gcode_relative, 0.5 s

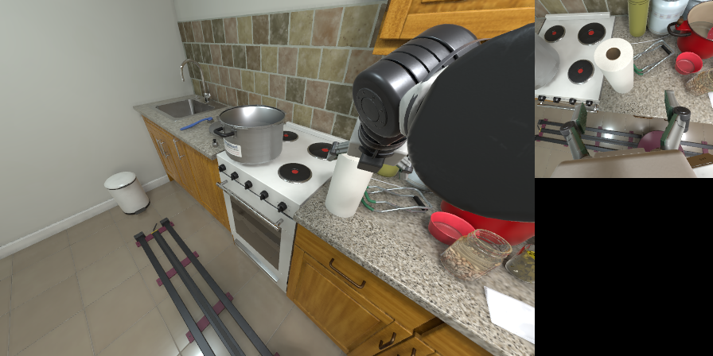R 455 166 1186, 65 -7 -75, -11 -99 0, 126. Base. Head 23 38. Camera 60 234 1412, 73 31 -61, 39 -92 0

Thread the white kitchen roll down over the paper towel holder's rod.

G91 G1 X61.3 Y2.6 Z-5.2
